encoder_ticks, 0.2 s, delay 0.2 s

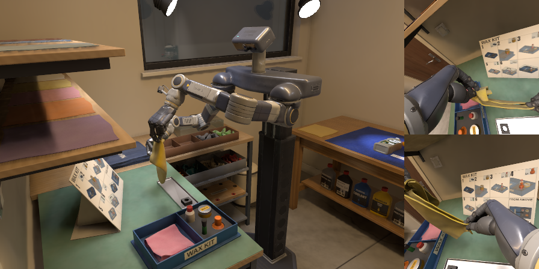R joints 84 47 -91 111 63 -40 47, 504 -160 1015, 22 79 -58, 97 -22 7, 0, tips 15 43 126, 27 49 125, 5 50 126, -10 43 56, -22 41 51. L joints 10 107 -82 81 68 -92 87, 547 -20 1161, 3 -10 -99, -97 -25 0, 0, tips 13 -41 125, 27 -48 125, 6 -52 126, -10 -43 56, -22 -42 51. Torso joints 617. Base. Camera 955 988 1576, -49 -80 -35, -85 53 -3
2999,2580,1016,3313,2770,1596,2588,0,15,43,126,27,49,125,5,50,126,-10,43,56,-22,41,51,2159,3261,1112,2974,2825,1001,3037,0,13,-41,125,27,-48,125,6,-52,126,-10,-43,56,-22,-42,51,617,0,0,2048

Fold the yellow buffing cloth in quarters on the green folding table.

2949,2755,1117,3286,2912,1497,2495,0,18,74,112,19,35,119,5,36,118,-10,43,56,-21,41,51,2202,3216,1112,3053,2786,1038,3110,0,18,-72,110,20,-36,119,5,-37,118,-10,-43,56,-22,-42,51,616,0,0,2048
